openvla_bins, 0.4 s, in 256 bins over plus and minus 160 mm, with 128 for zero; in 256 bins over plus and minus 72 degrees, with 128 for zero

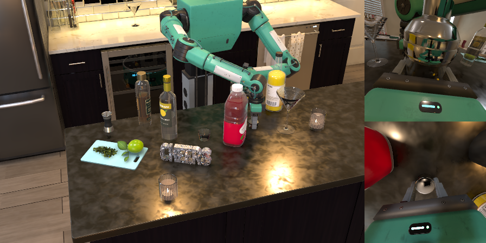R 337 9 1924, 2 85 53, 8 -53 84, 46. L 286 -132 1981, -14 52 -84, -99 -5 14, 79. Base. Camera 1042, -2 -85 -52

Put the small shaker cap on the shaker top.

129 70 95 128 128 128 83 128 128 128 128 128 128 162 128 128 128
